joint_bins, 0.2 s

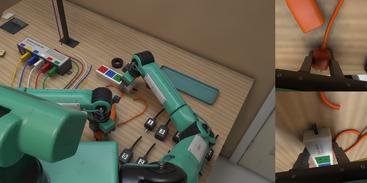R joints 47 27 -43 79 -122 78 -23, 724 -179 774, 25 34 -91, -80 60 0, 57. L joints 68 6 -91 96 -107 93 43, 448 -81 765, -8 8 -99, -73 -68 0, 37. Torso joints 577. Camera -144 -171 1731, 65 -5 -76, -3 -100 4

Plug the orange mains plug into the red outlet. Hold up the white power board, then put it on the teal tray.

128 128 128 128 128 128 128 101 128 128 128 128 128 128 128 1 128
